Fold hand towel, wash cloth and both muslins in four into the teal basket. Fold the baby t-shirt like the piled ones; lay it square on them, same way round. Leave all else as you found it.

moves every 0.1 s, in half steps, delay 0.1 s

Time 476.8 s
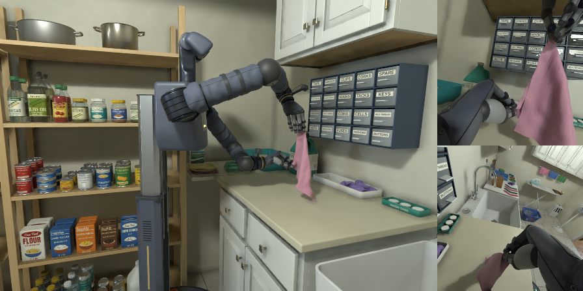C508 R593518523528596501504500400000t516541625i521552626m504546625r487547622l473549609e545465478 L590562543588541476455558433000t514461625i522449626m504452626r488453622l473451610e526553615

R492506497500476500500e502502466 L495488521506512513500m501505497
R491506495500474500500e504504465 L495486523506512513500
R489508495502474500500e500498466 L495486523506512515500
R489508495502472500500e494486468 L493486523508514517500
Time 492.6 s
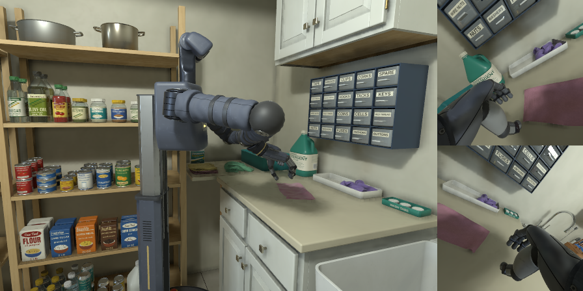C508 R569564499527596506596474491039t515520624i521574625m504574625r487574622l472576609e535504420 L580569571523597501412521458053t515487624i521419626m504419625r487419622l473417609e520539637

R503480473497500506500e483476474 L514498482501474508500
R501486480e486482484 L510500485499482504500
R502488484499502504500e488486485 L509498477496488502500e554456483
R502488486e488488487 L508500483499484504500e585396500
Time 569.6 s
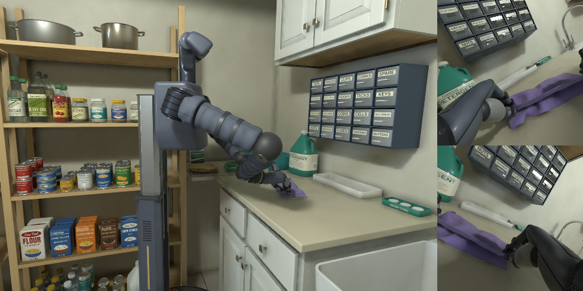C508 R579587524557580521582443496000t514544624i522550626m504549625r487547622l473549610e540527444 L581588575554580472418557505000t514458625i521449626m504451626r488453621l473451609e497531653

Rt501484501i499515501m500512500r499518500l499521501 Lt501515499i500487499m500486500r499483500l499478501
Rt502482501i499516501m500515501r500513500l501515500 Lt501517499i500485500m500482500r501488500l501485499
Ri499513499m500510500r501508499 Lt500514500i500488500m500489500r501491500
Ri500505499r501505500l501503499 Lt500506500i500494500l501498499
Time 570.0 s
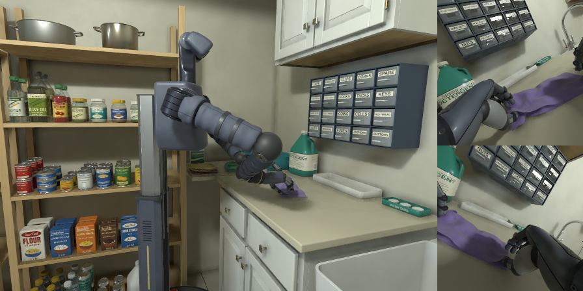C508 R579587524557580521582443496021t515529625i521565626m504565625r487564622l472568610e540527444 L581588575554580472418557505021t515471624i521435626m504435626r487436622l472432610e497531653

Rt500499500 Lt500501500i500499500m500499500
hold
hold
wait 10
R481496496 L481496506e497486508
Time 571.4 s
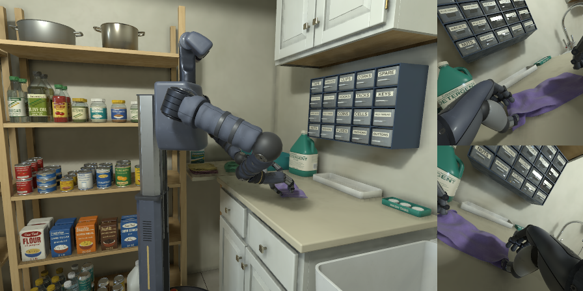C508 R579587524557580521582443496027t515526625i521568625m504568625r488568622l473570610e540527444 L581588575554580472418557505027t515474624i521432626m504432626r487432622l473430609e497531653

R463494493 L461494513500498500500e488476516
R459490491 L461490513500496500500e488476514
R465486490 L471486508502494504500
R472478489 L486474504503490508500
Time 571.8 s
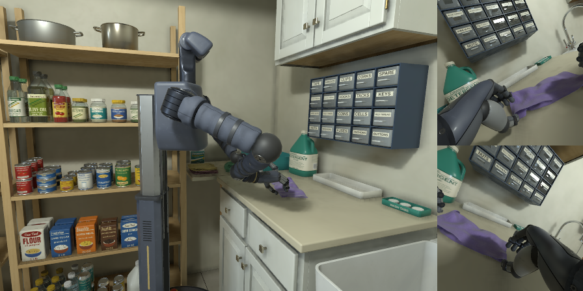C508 R572585523557580521582443496027t515526625i521568625m504568625r488568622l473570610e539528443 L575586577554580474418557503027t515474624i521432626m504432626r487432622l473430609e495527655

R479470491 L496464500503484512500
R484460488e504478487 L500454500504482514500
R486454488e506472487 L498452498506480515500
R488454487e504474483 L498456498506480515500
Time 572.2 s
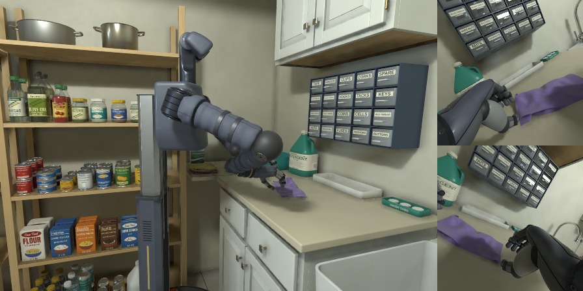C508 R567578520557580521582443496027t515526625i521568625m504568625r488568622l473570610e539525440 L574578578550585482413549495027t515474624i521432626m504432626r487432622l473430609e497525656

R490458487e502476484 L498464498504480516500
R495474493e501486490 L500480498503488510500
R500492498500500502500
hold
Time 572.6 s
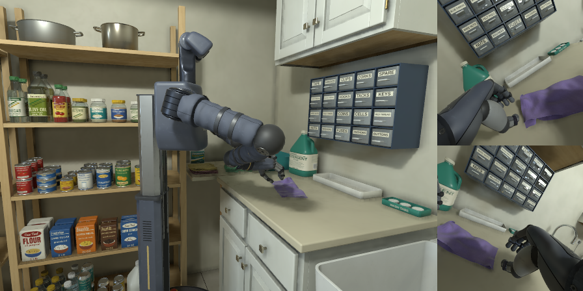C508 R566571518556580521582443496027t515526625i521568625m504568625r488568622l473570610e540520437 L573572578543590490410542486027t515474624i521432626m504432626r487432622l473430609e500526654

hold
R499484490499502504500 L502490498499488506500t500504500i500496500m500497500r500496500l500496500
R500470480497502510500 L505480495497478510500t500512500i500488500m500488500r500489500l500487500
R504462469496502513500 L507476493498474512500t500513500i500488500m500488500r500489500
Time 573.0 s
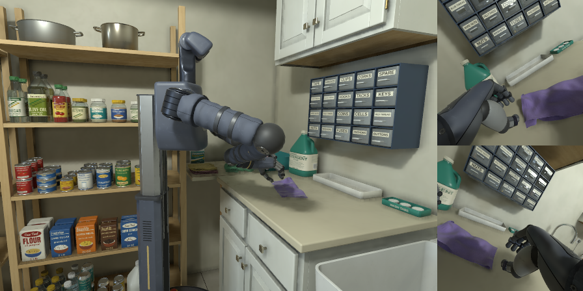C508 R566569517554582520584445495027t515526625i521568625m504568625r488568622l473570610e540520435 L573571578541591491410539480031t515476624i521430626m504430626r487429622l473428609e501528653

R505464463496502513500e493454461 L507480491499472512500t500509500r500491500
R507464457498502512500e486448455 L509482491499472512500l500497500
R510464454498502512500 L511484491499472512500
R512464450496502513500 L513484488499472512500
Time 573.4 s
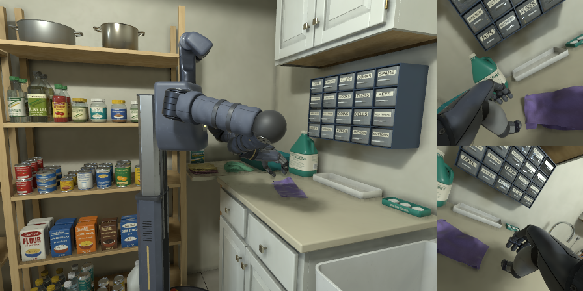C508 R567561509546587517588454495027t515526625i521568625m504568625r488568622l473570610e538510427 L575567576534594498413531462052t515487624i521420626m504419626r487419622l473417609e509537646

R512466448496502513500 L514486484499474512500
R512472452498502512500 L512488486499476512500
R511476458497502510500e469460462 L510492483499478512500e566482468
R510480465497502508500e474464469 L510494481499482508500e592420491
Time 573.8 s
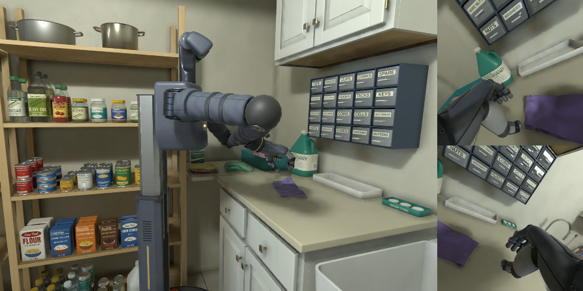C508 R569555498538591514592462495027t515526625i521568625m504568625r488568622l473570610e531501415 L577564573525597502419522445052t515487624i521420626m504419626r487418622l472416609e519544634

R509484473499502508500 L510494485499486506500e595382502
R507488477499502506500 L508498499501486508500e579376502
R505488479499502506500 L507498505501486506500e552410494
R503488479499500506500 L506496501501486506500e533452486
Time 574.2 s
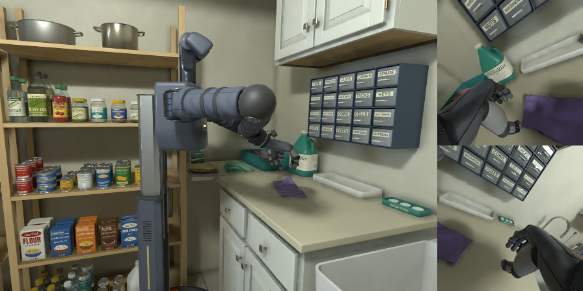C508 R571552492534593513594467494027t515526625i521568625m504568625r488568622l473570610e526495410 L579564572520598505425519437052t515487624i521420626m504419626r487418622l473416609e537523632

R505484475497502506500 L507498489497482506500e535460473
R508482467495502509500 L510500485495476507500e540454465
R509480461495502511500 L514500480495474507500e539458459
R509482461495504511500 L513502478495472509500e535468457
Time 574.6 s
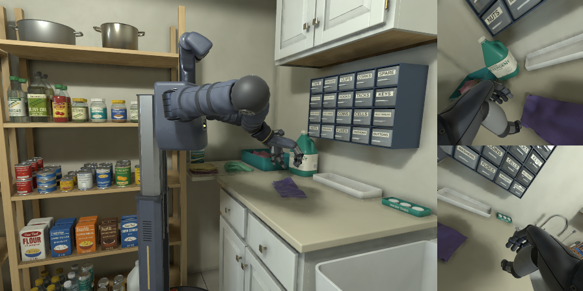C508 R572549486528596510596473494027t515526625i521568625m504568625r488568622l473570610e521490406 L580564570515599506435514425052t515487624i521420626m504419626r487418622l473416609e545513628

R508482465495504511500 L513502476495472507500e531474458
R508482467495502509500 L513504476495474507500e527482456
R508482467495502509500 L513508476497476506500e523490459
R508486467495502509500 L515508474497476506500e521492459
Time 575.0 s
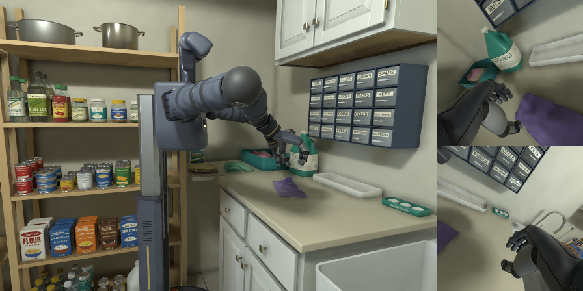C508 R573545478521598506598479493027t515526625i521568625m504568625r488568622l473570610e515485401 L583565564508600504451508413052t515487624i521420626m504419626r487418622l473416609e552507619

R508488469495502509500 L515508474495476507500e517496462
R508488469495502509500 L513510474495478505500e514502464
R508490471495502509500 L513512474495478505500e514498464
R507490475495502509500 L513512474497480504500e514494464
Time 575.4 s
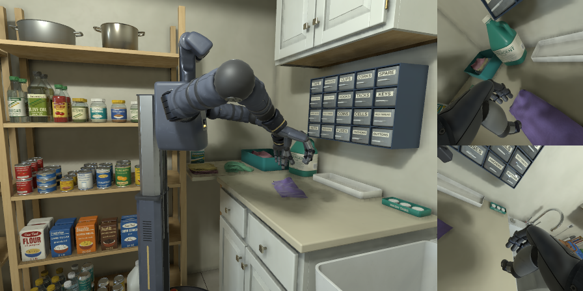C508 R575542471515599502599486492027t515526625i521568625m504568625r488568622l473570610e511482399 L586567559503600502467503406052t515487624i521420626m504419626r487418622l473416609e556506610

R505492477497502508500 L511512476497482504500e512488468
R505492479497502506500 L511512478497482504500e510492468
R504496485 L508506485498488502500
hold
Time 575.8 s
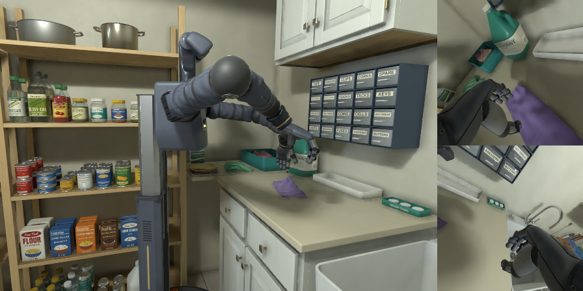C508 R576541466509600500599491491027t515526625i521568625m504568625r488568622l473570610e508481398 L588569553500600500480500402052t515487624i521420626m504419626r487418622l473416609e559505603

hold
hold
hold
L502518498500498500500e501496496
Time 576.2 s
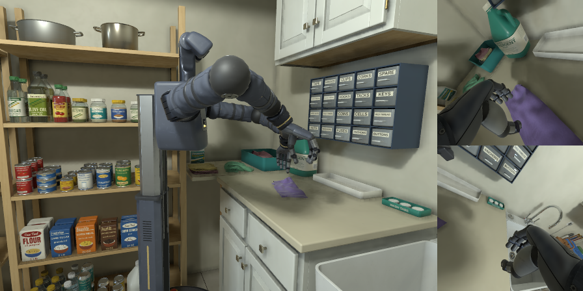C508 R576541466509600499599491491027t515526625i521568625m504568625r488568622l473570610e508481398 L588569553500600500481500402052t515487624i521420626m504419626r487418622l473416609e559505601

L503538494e504496485
L505544491500496500500e504506481
L505544491
L503544494498496500500
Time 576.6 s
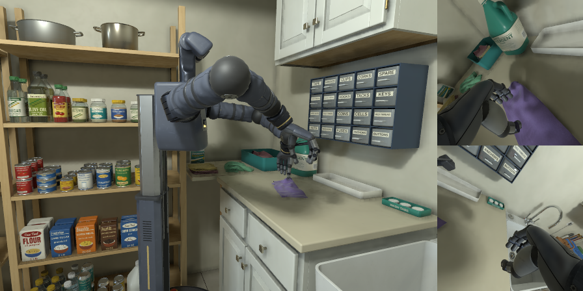C508 R576541465509600499599491491027t515526625i521568625m504568625r488568622l473570610e508481398 L589577552500600500483500401052t515487624i521420626m504419626r487418622l473416609e560505599

L503544494
L505542493500498500500
L505540493500498500500
L501526496
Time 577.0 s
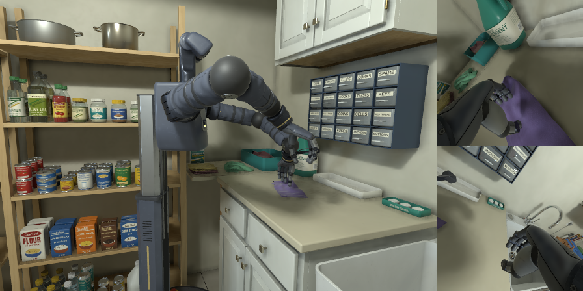C508 R576541466509600499599491491027t515526625i521568625m504568625r488568622l473570610e508481398 L590586550499600499485499401052t515487624i521420626m504419626r487418622l473416609e559511595

L500508498500498498500
hold
hold
hold
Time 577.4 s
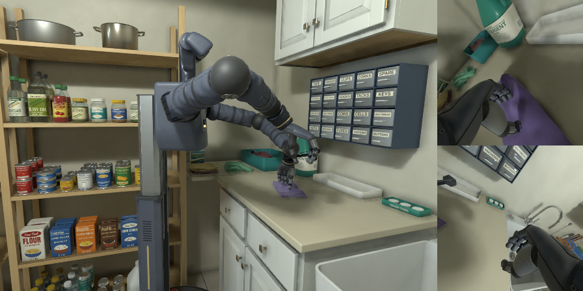C508 R576541466509600499599491491027t515526625i521568625m504568625r488568622l473570610e508481398 L590588550500600499486499401052t515487624i521420626m504419626r487418622l473416609e559513594

L500502500
L500506500
L500508500
L500506500
L500506500
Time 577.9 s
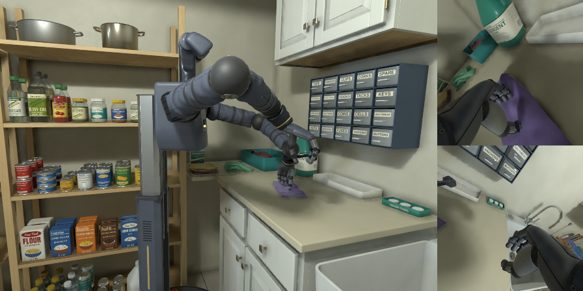C508 R576541465509600499599491491027t515526625i521568625m504568625r488568622l473570610e508481398 L590589550500600499486499401052t515487624i521420626m504419626r487418622l473416609e559513594

L498506500
L498506500
L500506500
L500508500
